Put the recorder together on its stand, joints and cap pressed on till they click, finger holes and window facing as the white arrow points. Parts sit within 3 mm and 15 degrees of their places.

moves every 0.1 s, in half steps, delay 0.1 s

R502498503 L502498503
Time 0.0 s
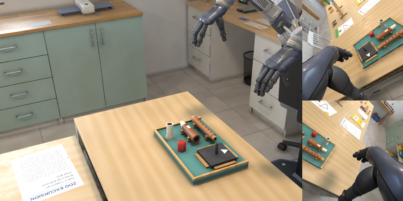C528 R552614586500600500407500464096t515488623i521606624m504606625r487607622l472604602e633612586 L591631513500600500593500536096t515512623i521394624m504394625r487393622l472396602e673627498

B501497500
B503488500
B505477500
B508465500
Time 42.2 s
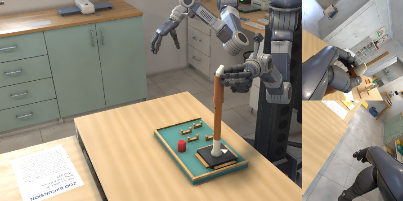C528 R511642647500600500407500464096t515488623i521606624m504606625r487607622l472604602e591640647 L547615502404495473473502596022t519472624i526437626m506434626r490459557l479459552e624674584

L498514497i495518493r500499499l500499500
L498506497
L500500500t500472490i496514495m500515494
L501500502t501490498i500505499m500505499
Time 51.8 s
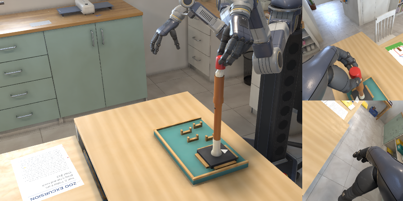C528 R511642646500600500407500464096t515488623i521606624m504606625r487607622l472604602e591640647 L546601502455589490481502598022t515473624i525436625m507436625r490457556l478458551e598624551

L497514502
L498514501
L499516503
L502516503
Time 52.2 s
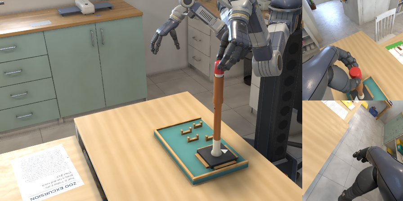C528 R511642646500600500407500464096t515488623i521606624m504606625r487607622l472604602e591640647 L546605501455589490481502598022t515473624i525436625m508436625r490457556l478458551e598628552

L502518503
L502518503t505466486
L502522503
L501526502
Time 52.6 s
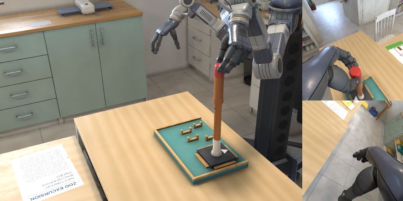C528 R511642647500600500407500464096t515488623i521606624m504606625r487607622l472604602e591640647 L546607502454588489481503598022t516473624i525436625m508436625r490457556l478458551e599630553

L500526500
L497522499t502466486m497518492
L497516499
L497510499e503498498
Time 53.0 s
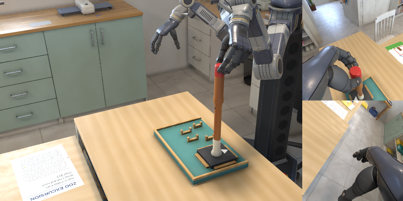C528 R511642647500600500407500464096t515488623i521606624m504606625r487607622l472604602e591640647 L546607502454588488481503598022t517473624i525436625m506436625r490457556l478458551e599631553

L500504500e504492495
L500498500
L501498502
hold
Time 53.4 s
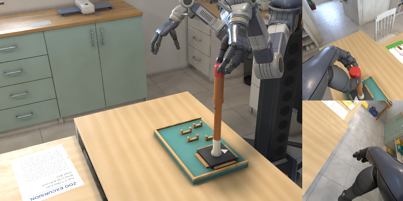C528 R511642646500600500407500464096t515488623i521606624m504606625r487607622l472604602e591640647 L546606501455588490481502598022t516473624i525436625m505436625r490457556l478458551e600629552

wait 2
Lt501482495i498509498m500509497
Lt501500500i500501500m500501500
Lt500502500i500499500m500499500
Lt500502500i500497500m500497500
Lt500502500i500496500m500496500
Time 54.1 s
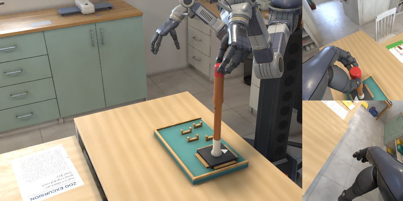C528 R511642646500600500407500464096t515488623i521606624m504606625r487607622l472604602e591640647 L546606501455589490481502598026t516476625i525434626m505435626r490457556l478458551e600629552

Lt500506500i500492500m500492500r500501502l500501501
Lt499505500i499494500r500500504l501502505
Lt499503500m501496500r500501504l500501503
Lt499500500l501501505
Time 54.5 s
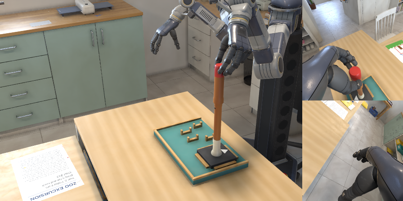C528 R511642646500600500407500464096t515488623i521606624m504606625r487607622l472604602e591640647 L546607501455589490481502598039t516480625i525427626m505427626r490457559l478460554e600629552

Lr500503504l500501504
L505490504r500502504
L512476505
L521466513497500502500r500500502l501500501
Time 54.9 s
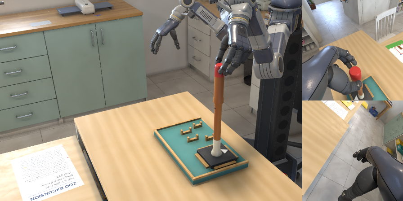C528 R511642646500600500407500464096t515488623i521606624m504606625r487607622l472604602e591640647 L546606502455589490481502598039t515480625i524427626m506427626r490460564l478461558e600628551

L531460526493500504500r500500502
L541462544486500508500
L551464563480500513500
L551468567479500516500e562514479
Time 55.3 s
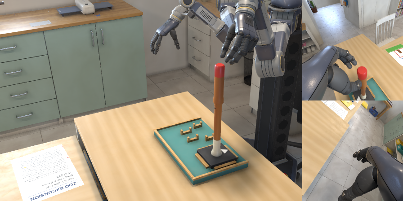C528 R511642646500600500407500464096t515488623i521606624m504606625r487607622l472604602e591640647 L553597508451585483481509598039t515480625i524426626m506427626r490460566l479461559e602630551

L544478558483500514500e600492462
L537488550485500511500e599484468
L523492533491500508500e557488484
L507496517e522494495
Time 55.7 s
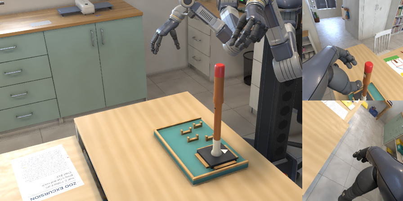C528 R511642646500600500407500464096t515488623i521606624m504606625r487607622l472604602e591640647 L562593519443577471479520596039t515480625i524426626m506427626r490460566l479461559e620628545

hold
hold
hold
hold
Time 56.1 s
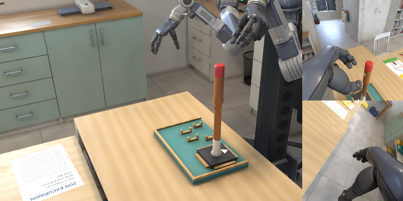C528 R511642646500600500407500464096t515488623i521606624m504606625r487607622l472604602e591640647 L562593520442576471479520596039t515480625i524426626m506427626r490460566l479461559e620627545

hold
L501498502
hold
hold
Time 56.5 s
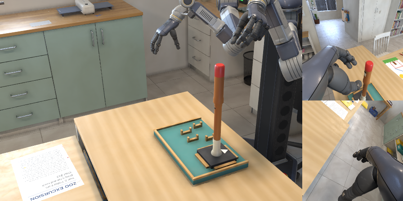C528 R511642646500600500407500464096t515488623i521606624m504606625r487607622l472604602e591640647 L562593520442576471479520596039t515480625i524426626m506427626r490460566l479461559e620627545

hold
hold
hold
hold
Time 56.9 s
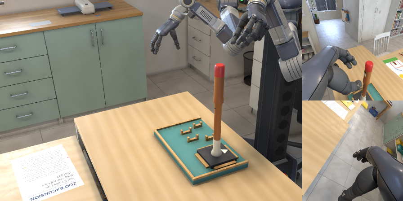C528 R511642646500600500407500464096t515488623i521606624m504606625r487607622l472604602e591640647 L562593520442576471479520596039t515480625i524426626m506427626r490460566l479461559e620627545

hold
L502498503
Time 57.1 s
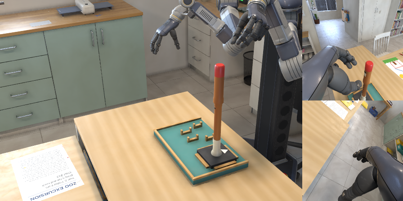C528 R511642646500600500407500464096t515488623i521606624m504606625r487607622l472604602e591640647 L562593520442576471479520596039t515480625i524426626m506427626r490460566l479461559e620627545

done
